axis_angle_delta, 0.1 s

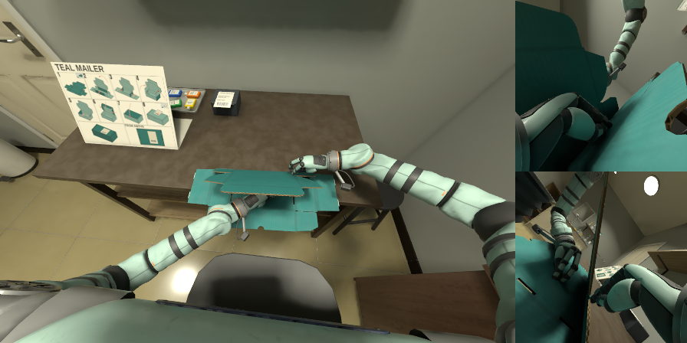R 458 -74 62, 8 58 -81, -4 82 57, 0, tips 11 43 101, 17 35 103, 3 41 104. L 389 -15 10, 50 -59 -64, -40 49 -77, 0, tips 11 -42 102, 19 -40 105, 3 -45 107. Base. Head 6 50. Camera 128 8 558, 54 7 -84, 10 -99 -1

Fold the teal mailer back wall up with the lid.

right position: 0.8 -1.0 0.3; rotation: -0.06 1.00 -0.01 1.9; thumb: 0.5 1.6 -0.9; index: -0.1 -1.0 -0.6; middle: 0.1 -0.8 -0.4
left position: 0.2 -0.2 -0.6; rotation: 0.59 0.80 -0.09 0.7; gripper: 0.0; thumb: 0.2 0.1 0.1; index: -0.2 0.5 -0.2; middle: 0.1 0.7 -0.3
base: 0.0 0.0 0.0
